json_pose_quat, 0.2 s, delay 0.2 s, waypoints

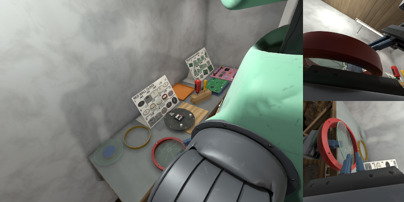R 374 -154 102, 70 63 -34, 39 7 92, 13. L 384 -90 42, 46 -13 88, -27 -96 0, 0. Base. Camera 68 314 888, 61 -52 -60, -72 -67 -16
{"right": {"position": [0.374, -0.154, 0.102], "rotation": [0.179, 0.410, 0.709, 0.546], "gripper": 0.013}, "left": {"position": [0.384, -0.090, 0.042], "rotation": [0.130, 0.245, -0.035, 0.960], "gripper": 0.000}, "base": [0.000, 0.000, 0.000]}

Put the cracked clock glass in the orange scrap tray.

{"right": {"position": [0.356, -0.161, 0.069], "rotation": [0.191, 0.371, 0.692, 0.589]}, "left": {"position": [0.384, -0.090, 0.041], "rotation": [0.135, 0.247, -0.038, 0.959]}, "base": [0.000, 0.000, 0.001]}
